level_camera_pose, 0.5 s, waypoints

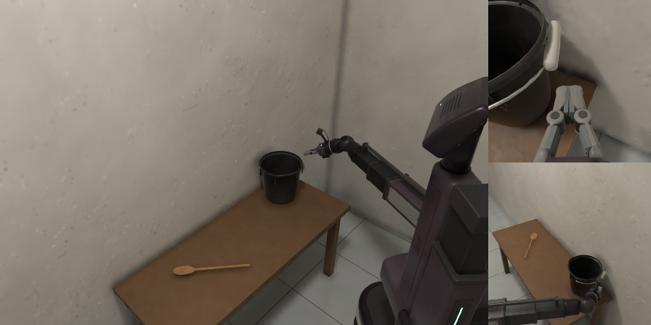R 256 1012 1553, -87 40 28, 30 0 95, 0. Camera 1188, -2 56 83, 100 4 0
R564753638413540528530500595000

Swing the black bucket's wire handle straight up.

R561757637417549528532500595000
